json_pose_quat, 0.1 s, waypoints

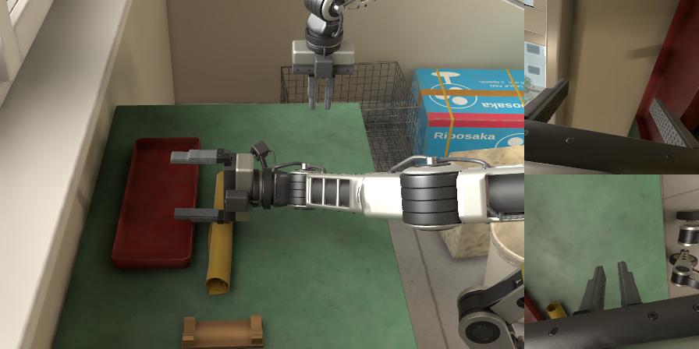R 534 -194 892, 0 0 -100, -99 -16 0, 18. L 735 95 883, 99 17 3, 3 0 -100, 109. Base. Camera 440 992 1631, 14 -78 -61, -99 -17 0
{"right": {"position": [0.534, -0.194, 0.892], "rotation": [0.002, -0.763, 0.647, 0.000], "gripper": 0.018}, "left": {"position": [0.735, 0.095, 0.883], "rotation": [0.547, -0.534, 0.449, -0.462], "gripper": 0.109}, "base": [0.000, 0.000, 0.000]}

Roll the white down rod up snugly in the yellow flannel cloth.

{"right": {"position": [0.534, -0.193, 0.892], "gripper": 0.019}, "left": {"position": [0.760, 0.100, 0.888], "rotation": [0.547, -0.534, 0.450, -0.461], "gripper": 0.110}}
